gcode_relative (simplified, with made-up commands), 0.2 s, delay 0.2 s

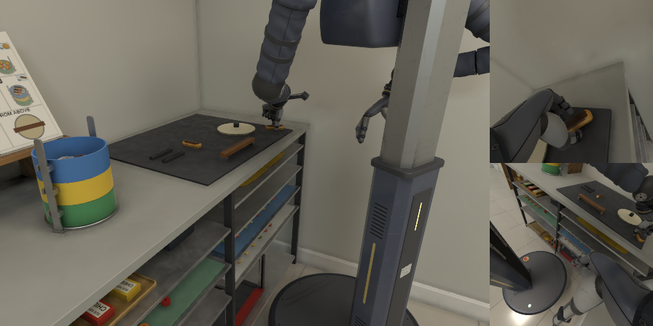R 118 -201 879, -38 7 -92, 63 74 -21, 96, tips 15 -12 123, 21 106 124, 4 106 125, -13 107 122, -28 104 102. L 554 -94 829, 19 -9 -98, -89 41 -21, 21, tips 15 -22 125, 15 -72 125, 6 -43 74, -10 -40 66, -21 -39 59. Base. Camera -576 800 1253, 77 -51 -39, -55 -84 0

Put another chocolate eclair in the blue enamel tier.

T2 G91 G1 X0.0 Y0.0 Z0.0 A0.0 B0.0 C0.0 S11.2
T2 M100 (thumb) 0.0 -1.2 0.0
T2 M100 (index) 0.0 1.0 0.0
